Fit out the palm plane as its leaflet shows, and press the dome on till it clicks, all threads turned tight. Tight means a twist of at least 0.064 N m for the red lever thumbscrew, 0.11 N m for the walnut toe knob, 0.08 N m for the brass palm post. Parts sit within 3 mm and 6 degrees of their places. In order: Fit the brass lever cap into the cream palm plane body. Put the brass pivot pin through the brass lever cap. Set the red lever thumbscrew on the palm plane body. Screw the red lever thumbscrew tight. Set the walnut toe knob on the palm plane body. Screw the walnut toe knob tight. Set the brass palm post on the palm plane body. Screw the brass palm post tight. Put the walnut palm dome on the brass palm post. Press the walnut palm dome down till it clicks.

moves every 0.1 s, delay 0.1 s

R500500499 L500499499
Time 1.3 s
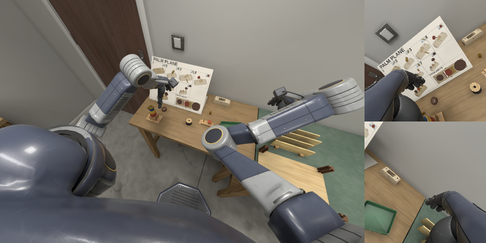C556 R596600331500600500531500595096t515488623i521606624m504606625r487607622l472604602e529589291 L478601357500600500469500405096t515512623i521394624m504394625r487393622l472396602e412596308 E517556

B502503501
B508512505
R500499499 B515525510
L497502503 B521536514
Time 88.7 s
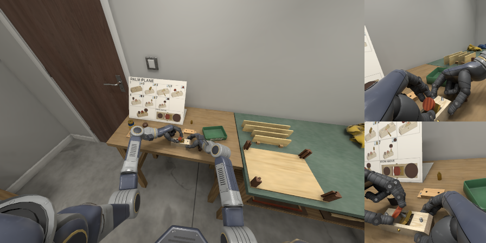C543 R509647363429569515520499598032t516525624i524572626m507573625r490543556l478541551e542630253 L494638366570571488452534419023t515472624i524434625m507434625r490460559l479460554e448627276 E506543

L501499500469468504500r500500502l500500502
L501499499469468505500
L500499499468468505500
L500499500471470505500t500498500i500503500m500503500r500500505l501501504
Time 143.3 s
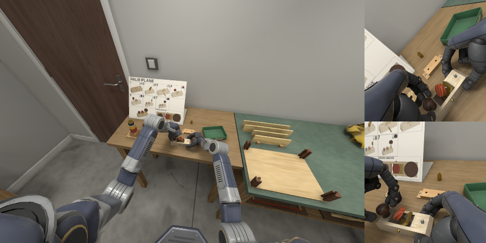C543 R509647364434574513519499598032t515523624i524570625m507570625r490543556l478542551e541629256 L487637368501600500470500404026t515474624i524432625m506432625r490460561l478460556e443623285 E506543

L501499500500446501500t500501501r500500502l500500502
L501500500500446501500r500500502
L501500499500447501500t500498500i500501500m500503499r500499503l501501503
L501499499500464501500t500495500i500504501m500505500r500499502e521484519
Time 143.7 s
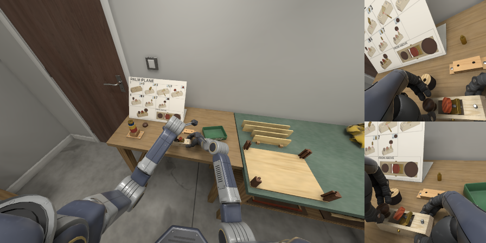C543 R508647364434574513519499598032t515523624i524570625m507570625r490543556l478542551e541629256 L487637368502600501550500413028t515475625i524432625m506432626r490461564l478460558e455619291 E506543

L501498499500488502500
L500499499499516502500t500498500i500499500m500501500
L500500499499540501500t500497500i500502500m500501500
L499500498499551500500
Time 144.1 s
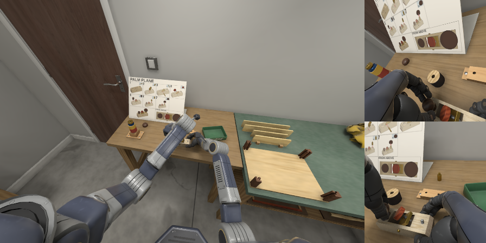C543 R508647364434574513519499598032t515523624i524570625m507570625r490543556l478542551e540629256 L487637368500600500551501414022t515472625i524434626m506435626r490460566l479461560e452620290 E506543

L500499498500554500500t500496499i500502499m500502499
L501499499500554500500t501493497i499504498m500504498r500499498l500500498
L500499499500554500500t500495499i499503499m500503499r500500497
L500499499500555500500t500495499m500503499r500500497l500500497e478493509
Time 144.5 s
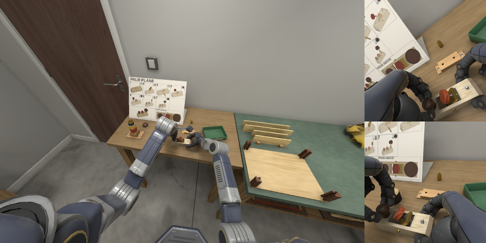C543 R509647364434574513519499598032t515523624i524570625m507570625r490543556l478542551e541629256 L487637368499600500473499404019t515470624i524436625m506436625r490460565l479461559e442623285 E506543

L500499500500555500500t500492498i500505499m500504498r500500497
L500499500499554499500t500491497m500505498r500500497l501499498
L501499499499554499500t500493498i500504499m500503499r500500497l501499498
L501499499500554500500t500494498i499503499r500500497l501499498
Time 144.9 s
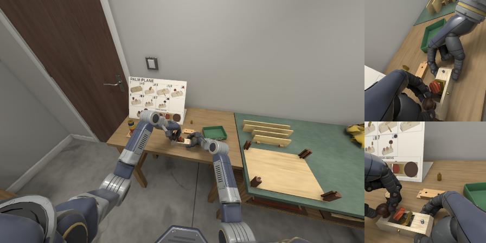C543 R509647364434574513519499598032t515523624i524570625m507570625r490543556l478542551e541629256 L487637368499600500411499455018t515470624i524436625m506437625r490460561l479460556e436614296 E506543

L501499499500554500500l500500498
L500498499499554500500r500499498l500500498
Rt504534488i499483495m498484494 L500498498499552500500t500492498m500504499l500500498
L500498498500535499500t500490498i499504499r500499498l500499498
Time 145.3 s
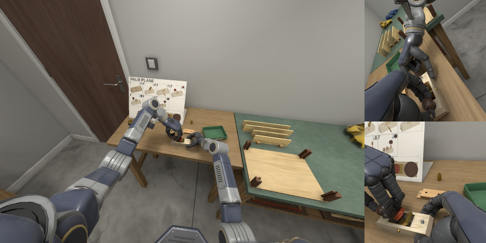C543 R509647364434574513519499598032t515523624i524570625m507570625r490543556l478542551e541629255 L487637368499600500406499535019t515470624i524436625m506436625r490459559l479460553e441596312 E506543

L500498499500514499500
Lt499491498r499499498l500499499
L500499498t499492498i500504499l500499499
Lt499494498i500503499m500503498r499499499
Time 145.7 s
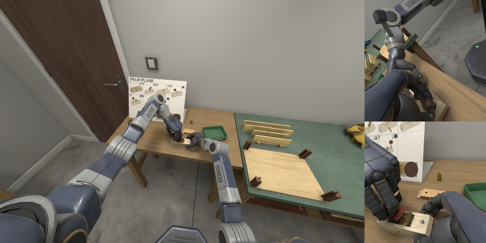C543 R509647364434574513519499598032t515523624i525570625m506570625r490543556l478542551e541629255 L487637368500600500416500554018t515470624i523436625m506437625r490458557l478459552e443593314 E506543

Lt499495499m500502499r500499500
Lt500498500i500501500m500501500
Lt501500500i500499500m500500501r500501500
L500499499500485500500t500501500i500498500m500498500r500501500
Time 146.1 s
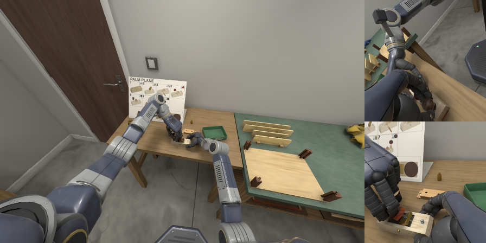C543 R508647364434574513519499598032t515523624i525570625m506570625r490543556l478542551e541629255 L487637368500600500416500554020t515471625i524436625m506436626r490457556l478458551e443593314 E506543

L500499499501465500500t500502500i499496500m500497500
L500500498501453500500t500502499m500496499
L500500498500448500500i500498500m500497500
L500499499500446500500
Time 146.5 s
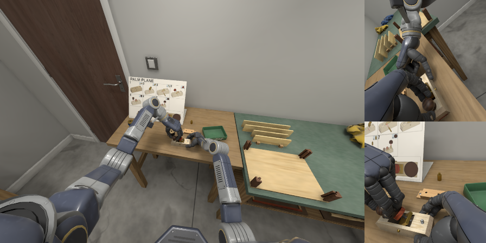C543 R509647364434574513519499598032t515523624i525570625m506570625r490543556l478542551e541629255 L487637368499600500400499502026t515473624i523432625m506433625r490458556l478458551e436609301 E506543

L501499499500446500500t500501500m500499500r500501502l501502502
L501499499501446499500r500501506l500501503
L501499499501446500500l501502506
Ri497483495m500485495 L502499499500447500500l500501504e513511485
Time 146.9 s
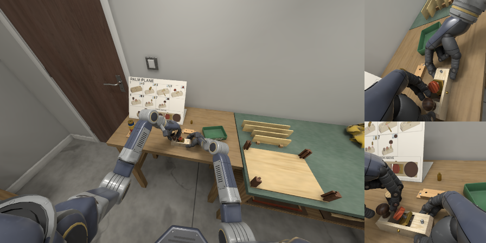C543 R509647364434574513519499598032t515523624i525570625m506570625r490543556l478542551e541629256 L487637368500600500431500428028t515475624i524432625m506432625r490460560l478459554e439621287 E506543

L502500499500447500500r500500502
L501500499500446501500r500500502l500500502
L501500500500446501500r500500502
L501499500501446501500r500500502
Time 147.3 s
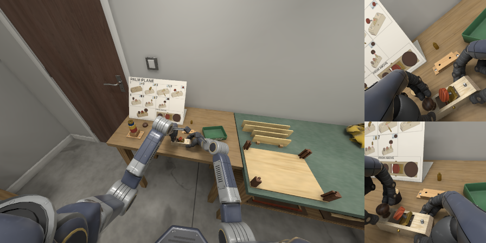C543 R509647364434574513519499598032t515523624i525570625m506570625r490543556l478542551e541629256 L487637368501600500506500400028t515475624i524432625m506431625r490460564l478460558e447622287 E506543

L501499499500446501500r500500502l500500501
L501499499500458501500t500496500i500505500m500505500l501501501
L501499499500480501500
L500500498500507501500e494501500
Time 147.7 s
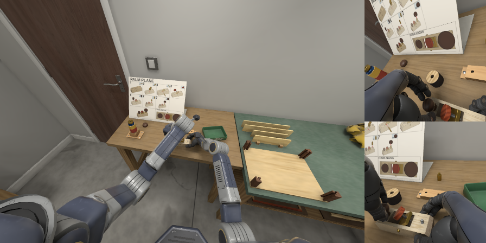C543 R508647364434574513519499598032t516523624i525570625m506570625r490543556l478542551e540629256 L487637368500600501567501426024t515473624i524434625m506434625r490460566l479461559e457617293 E506543

L499500499499533501500i500501500m500500499
L499500499499549501500t501494499i499503499m500502499r500500498l500499499
L500499498500554500500t501489497i499505498m500504498r500500497l500500497
L500499498500555500500
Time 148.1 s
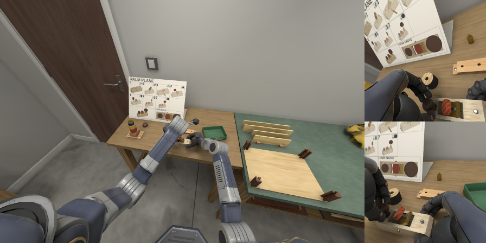C543 R509647364434574513519499598032t516523624i525570625m506570625r490543556l478542551e541629256 L487637368500600500521500402021t515471624i523436625m506436625r490460565l479461559e446622287 E506543

L501499499500555500500t500489497i499507498m500506498r500500497l501500497
L501499500500554500500r500500497
L501499499500554500500l501499498e480487516
L500499499500554500500r500500497l500500498
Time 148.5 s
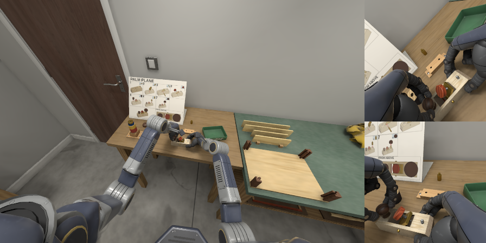C543 R509647364434574513519499598032t516523624i525570625m506570625r490543556l478542551e541629256 L487637368499600500442500418019t515470624i523436625m507436624r490460561l479461555e438620288 E506543

L500499499499554500500t501489497l500500498
L501499499499555500500
L501499499499555500500r500499498l500499498
L500499499500554500500
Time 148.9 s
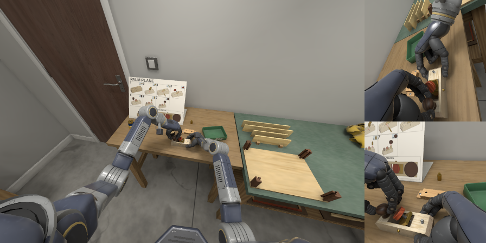C543 R509647364434574513519499598032t515523624i525570625m506570625r490543556l478542551e541629256 L487637368498600500401498488019t515470624i523436625m507436624r490460559l479460553e435607303 E506543

L500499498500552499500
L500498498500541499500r499499499l500499499
L500498499500521500500
hold
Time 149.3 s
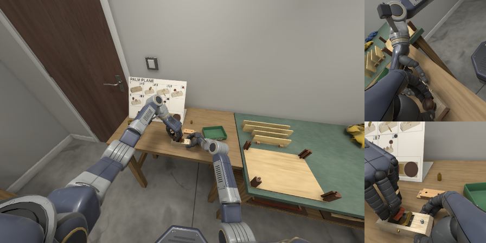C543 R508647364434574513519500598032t515523624i525570625m506570625r490543556l478542551e541629255 L487637367500600501415499552019t515471624i523436625m507436625r490459557l478459551e442593314 E506543

Lt500489497r500499499l500499500
hold
hold
Lt500491498i500505499m500504499
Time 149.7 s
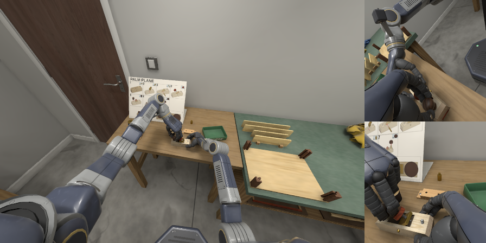C543 R508647364434574513519499598032t515523624i525570625m506570625r490543556l478542551e541629255 L487637368499600501416499554019t515470624i523436625m507436625r490458556l478458551e442593314 E506543

L500499498500496500500t500497499i500502499m500502499
L500499498500478500500t500501500i500499500m500499500
L500499499500459500500t500502500i499498500m500498500
L500499499500449500500t501502500i500497500m500497500
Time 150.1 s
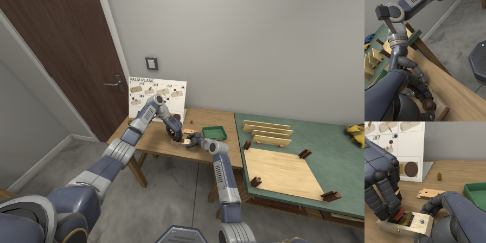C543 R508647364434574513519499598032t515523624i525570625m506570625r490543556l478542551e541629255 L487637367499600500403499524022t514472624i523435625m507435625r490458556l478458551e437602308 E506543

L500500499501447499500i500498500
L501500499501446499500
L501499499500446500500i500499500m500499500r500500503l500501501
L501499499500446500500t500501500i500499500r500501504l501503503
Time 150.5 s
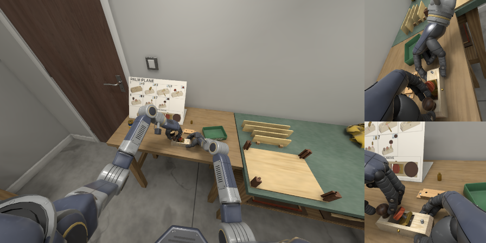C543 R509647364434574513519499598032t515523624i525570625m506570625r490543556l478542551e541629256 L487637368499600500411500454025t515474624i523433625m507433625r490458556l478458551e436617292 E506543

L502499498501446500500r500501503l500501503
L502499498501447500500i500499500r500502506l501501505e514510488
L502499499501447500500r500501505
L501500500500446500500r500501505l500500503
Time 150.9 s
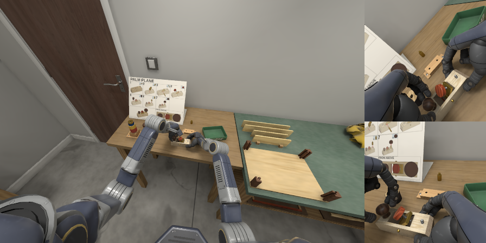C543 R509647364434574513519499598032t515523624i525570625m506570625r490543556l478542551e541629256 L487637368501600501484501401027t515474624i523432625m507432625r490460563l479460557e442623286 E506543

L501500500500446501500l500500502
L501500500500446501500
L501499499500448501500t500498500i500502500m500502500l501501502
L501499498500466501500t500496500i500504500m500504500
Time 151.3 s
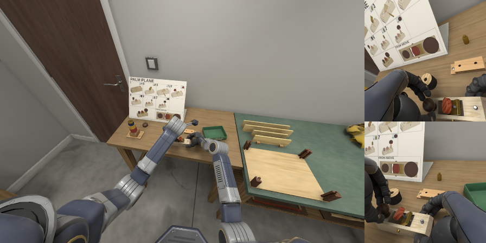C543 R508647364434574513519499598032t516523624i525570625m506570625r490543556l478542551e541629256 L487637368501600501553501415027t515474624i523432625m507432625r490460566l478460558e454618293 E506543

L501499498500490501500
L500500499499519501500t500499500i501500500m499500500e486505496
L500500499499542501500t501495499i500501500m499501500r500499499l500500499
L500500499499552500500t501491498i499503499m500503499r500500497l500500497
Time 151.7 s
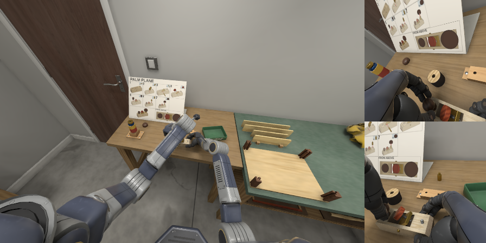C543 R508647364434574513519499598032t516523624i525570625m506570625r490543556l478542551e540629256 L487637368500600501551501414022t515472624i524435625m506435625r490460566l479461560e450619291 E506543

L500499499500554500500t501489497i499504499m500504498l501500497
L500499499500555500500t500489497i499506498m500506498r500500497
L500499499500555500500r500500497l501499497
L500499499500554500500
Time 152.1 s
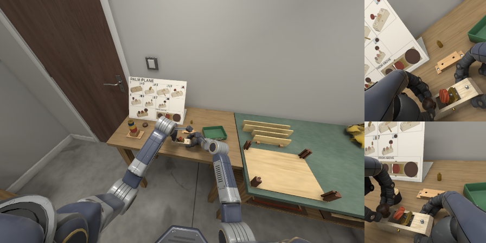C543 R509647364434574513519499598032t516523624i525570625m506570625r490543556l478542551e541629256 L487637367499600500472500404018t516469624i523435625m506436625r490460563l479461556e440622286 E506543

L501499499500554500500r500500497l500500498
L501499499500555500500r500499497l500500498
L501499499500555499500
L501499499499554499500
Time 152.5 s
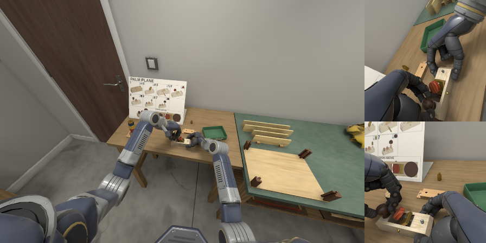C543 R509647364434574513519499598032t516523624i525570625m506570625r490543556l478542551e541629256 L487637368499600501410499456018t516469624i523436625m506436625r490460559l479460553e435614296 E506543

L501499499499554500500r500499498l500499498
L501499499500554500500
L501498499500551500500
L501498498500533500500t499490497i500505499r499499499l500499499
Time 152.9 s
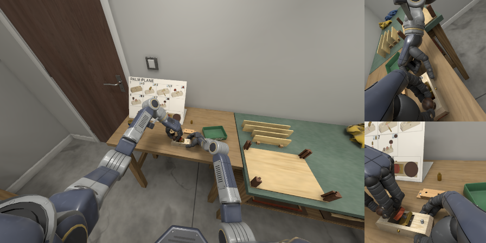C543 R509647364434574513519499598032t515523624i525570625m506570625r490543556l478542551e541629255 L487637368499600500406499535018t516470624i523436625m506437625r490459557l479459551e440596312 E506543

L500498498500513499500
hold
hold
L500499499500499501500t500491497i499503499m500504498r500499500
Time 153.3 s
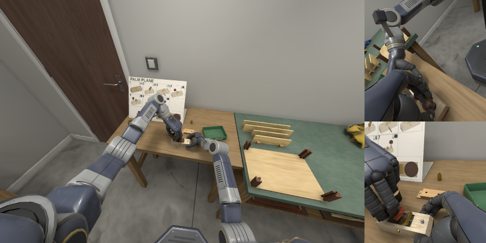C543 R509647364434574513519499598032t515523624i525570625m506570625r490543556l478542551e541629255 L487637367500600500416500554018t515470624i524436625m506437625r490458556l478458551e442593314 E506543

L500499499500495501500t500496499i500501499m500502499
L500500499501478500500t500501500i500499500m500499500r500501500e484518487
L500500499501459500500t500502500i500498500m500498500r500501500
L500499498500449499500t501502500i500497500m500498500
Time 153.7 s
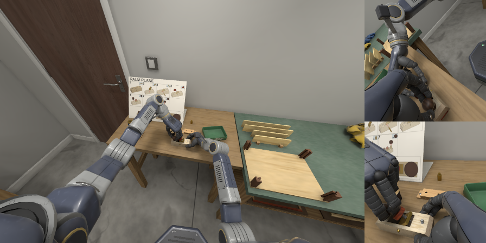C543 R508647364434574513519500598032t515523624i525570625m506570625r490543556l478542551e541629255 L487637367499600501405499533021t514471624i524435625m506435625r490458556l478458551e436602308 E506543

L500499499500446499500i500498500
L501499499500446500500
L501499499501446500500
L501500499501446500500i500501500
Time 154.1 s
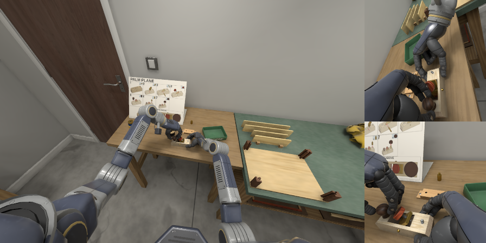C543 R509647364434574513519499598032t515523624i525570625m506570625r490543556l478542551e541629256 L487637368499600500412499453024t515473624i524433625m506434625r490458556l478458551e434617292 E506543

L501500498501447499500t500501500i500500501m500499500r500501502l500501502
L501499499500447500500r500500503l501502502
L501499499500446500500r500501504l501502502
L501500499500446501500m500499500r500500502l500500502
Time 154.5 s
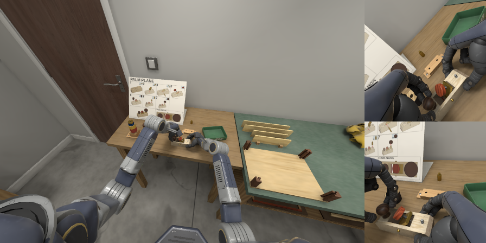C543 R509647364434574513519499598032t515523624i525570625m506570625r490543556l478542551e541629256 L487637368500600500474500403025t515473624i524433626m506433625r490459558l478460552e441622286 E506543

L501500499500446501500i500499499r500500502l500500502
L501500500500446501500t500501500r500500502l500500503e528486523
L501500499500448501500t500499501i500504500m500503500r500501506l501501506
L501498499500467501500t500497501i500503501m500504501
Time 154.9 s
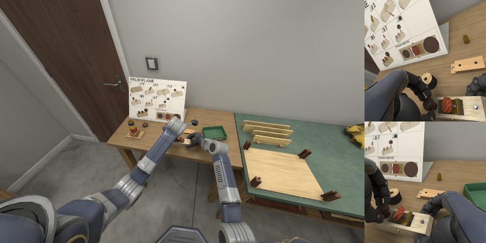C543 R508647364434574513519499598032t515523624i525570625m506570625r490543556l478542551e541629256 L487637368501600501561501421026t515474624i524433625m506433625r490460563l478461557e453617293 E506543

L501498499500491500500i500504500m500504500
L500500499499519500500t500496499i499502499
L499500498499542501500t501492498i499504499m500503499r500499498l500499498
L500500498500552501500t501488497i499504499m500504498r500500497l501500497
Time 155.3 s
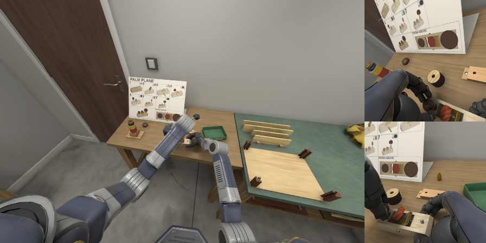C543 R508647364434574513519499598032t516523624i525570625m506570625r490543556l478542551e540629256 L487637367500600500542500409020t516471624i524436625m506436625r490460566l479461559e450620291 E506543

L500500499500554500500t500489497i499506499m500505498r500500497l501500497e471509484
L500500499500554500500t500489497i499507498m500506498r500500497l501500497
L500500499500554500500m500505498r500500497
L501500499500555500500t499491497r500500497l500500498
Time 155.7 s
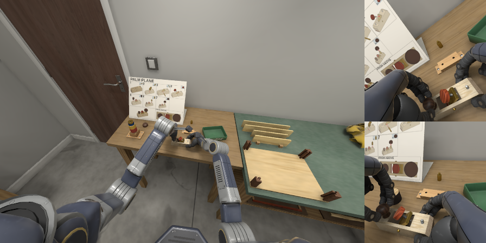C543 R509647364434574513519499598032t515523624i525570625m506570625r490543556l478542551e541629256 L487637367500600500472500404018t516469624i524436625m506436625r490460562l479461556e439622286 E506543

L501500499500555500500t499492498r500500497l500500498
L500500499500554500500t500492498i499505499m500504499l500500498
L500500499499554500500t501491498r500499497l500499498
L500500499499554500500l500499498
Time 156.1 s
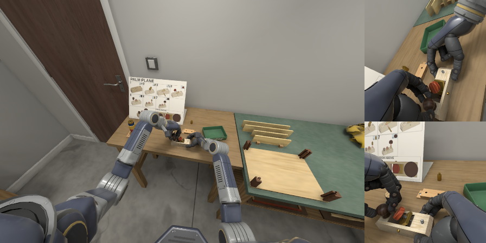C543 R509647364434574513519499598032t515523624i525570625m506570625r490543556l478542551e541629256 L487637368499600500410499456018t514470624i524436625m506436625r490460559l479461553e433613296 E506543

L500500498500554500500
L500500498500554500500t501493498r500499499l500499499
L501499499500551500500i500504499m500503499
L501499499500534499500t501494499r499498499
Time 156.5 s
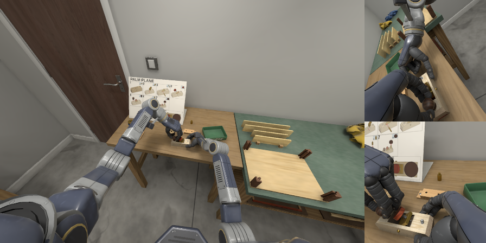C543 R509647364434574513519499598032t515523624i525570625m506570625r490543556l478542551e541629255 L487637367499600500407499536019t515470624i523436625m506437625r490459557l478459552e440596312 E506543

L500499498i500503499
L500499498500502500500t500493498m500502499r500499500
Lt500494498r500500501l500500501
Ri497482495m499484494 Li500502500m500501500
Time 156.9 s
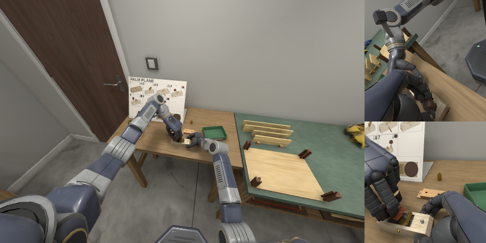C543 R509647364434574513519499598032t515523624i525570625m506570625r490543556l478542551e541629255 L488637367500600500416500554019t515471624i524437625m506437625r490457556l478459551e442593314 E506543

Lt500495499r500500501
Lt500498500i500501500
L500500499500498500500t500501500i500499500m500500499r500500499l500500499
L500500499500482500500t500502500i500498500m500498500
L500500499500462500500t500503500i500496500m500496500
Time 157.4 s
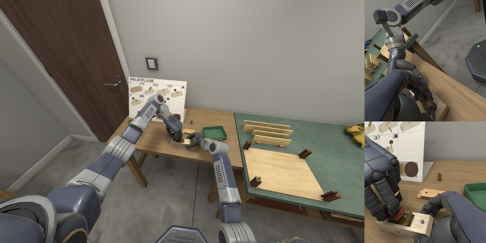C543 R508647364434574513519499598032t515523624i524570626m506570625r490543556l478542551e541629255 L488637367500600500413500550021t515472624i524436626m506436625r490458557l478459552e440596312 E506543

L499500498500450500500e477541466
L500499499500447500500
L501499499500446500500m500499500r500500501l501500501
L501499499501446500500m500499500r500501504l501502503
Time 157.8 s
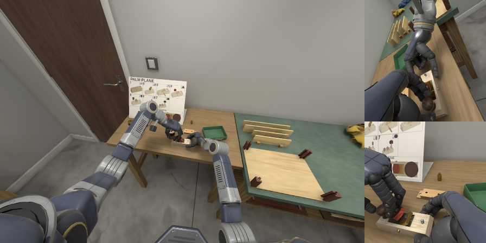C543 R509647364434574513519499598032t515523624i524570626m506570625r490543556l478542551e541629256 L487637367499600500403499477027t515475624i524432626m506433625r490458557l478459551e433613297 E506543

L501499499501446500500l501502505
L501499499500446499500r500503504l500500504
L501499499500447500500r500501505l500500502
L501500499500446501500l500500502
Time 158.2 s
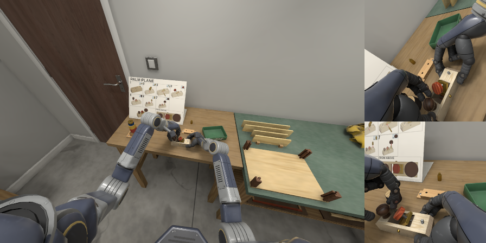C543 R509647364434574513519499598032t515523624i524570626m506570625r490543556l478542551e541629256 L487637367501600500451500413027t515475624i524432626m506432625r490460561l478460556e438622287 E506543

L501500499500446501500r500499504
L501500499500446500500r500500502l500500502
L501499500500446501500e527486522
L501499500500447501500t500498500i499503500m501501500l501500502
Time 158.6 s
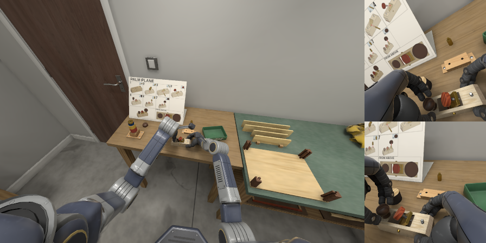C543 R508647364434574513519499598032t515523624i524570626m506570625r490543556l478542551e541629256 L487637367502600500531500405027t515475624i524432626m506432625r490460566l478460558e448620291 E506543

L501499499500462501500i499502500
Lt501493499i499504499m500503499r500500499l501500500
L499500499499513501500t500496500i500503500m500504500r500499500l500501500
L499500499499537501500t500497499i500503499m500502499
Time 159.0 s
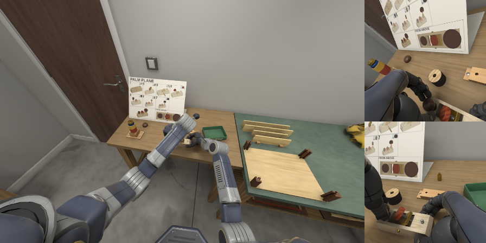C543 R508647364434574513519499598032t515523624i524570626m506570625r490543556l478542551e540629256 L487637367501600501566500425022t515471624i523435625m506434625r490460566l479461559e453617294 E506543

L499500499500550500500t500493498i500505499m500502499r500499498l500500498
L500500499500554500500t501488496i499506498m500503498r500500497e470512482
L500500499500555500500l501499497
L500499499500555500500t500490497i499507498m500504499r500500497l501499497
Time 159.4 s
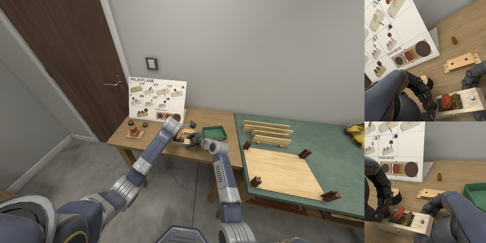C543 R509647364434574513519499598032t515523624i524570626m506570625r490543556l478542551e541629256 L487637367500600500498500400019t516469623i524435625m506436624r490459563l479461557e441622287 E506543

L501499499501555500500r500500497
L501499499501555500500t500491498i499508498l500500498
L500499499500555499500r500500497l500500498
L500499499499554499500
